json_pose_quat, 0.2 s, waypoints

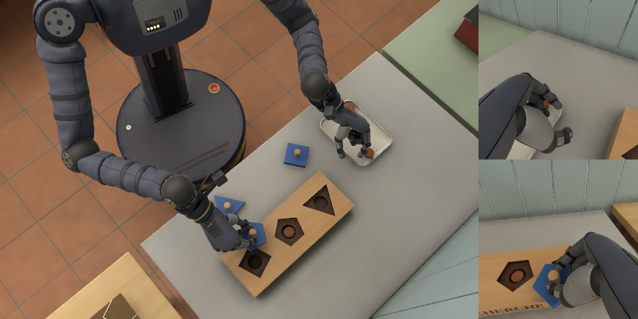R 653 -41 91, 15 62 -77, 98 -17 6, 4, tips 15 33 124, 16 61 125, 7 44 64, -10 41 57, -22 41 52. L 584 299 66, 53 -24 -81, -42 -91 0, 18, tips 15 -24 124, 15 -70 125, 7 -44 74, -10 -40 66, -22 -39 60. Base. Camera 873 -189 1254, -32 17 -93, 47 89 0
{"right": {"position": [0.653, -0.041, 0.091], "rotation": [0.199, -0.712, -0.614, -0.278], "gripper": 0.004, "thumb": [0.015, 0.033, 0.124], "index": [0.016, 0.061, 0.125], "middle": [0.007, 0.044, 0.064], "ring": [-0.010, 0.041, 0.057], "little": [-0.022, 0.041, 0.052]}, "left": {"position": [0.584, 0.299, 0.066], "rotation": [0.065, 0.930, -0.206, 0.298], "gripper": 0.018, "thumb": [0.015, -0.024, 0.124], "index": [0.015, -0.070, 0.125], "middle": [0.007, -0.044, 0.074], "ring": [-0.010, -0.040, 0.066], "little": [-0.022, -0.039, 0.060]}, "base": [0.000, 0.000, 0.000]}

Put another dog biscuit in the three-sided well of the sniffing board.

{"right": {"position": [0.669, 0.004, 0.089], "rotation": [0.203, -0.680, -0.654, -0.262], "gripper": 0.000, "thumb": [0.016, 0.045, 0.120], "index": [0.018, 0.049, 0.121], "middle": [0.007, 0.045, 0.063], "ring": [-0.010, 0.042, 0.056], "little": [-0.022, 0.042, 0.051]}, "left": {"position": [0.571, 0.336, 0.061], "rotation": [0.047, 0.940, -0.151, 0.301], "gripper": 0.019, "ring": [-0.010, -0.040, 0.065], "little": [-0.021, -0.039, 0.059]}}
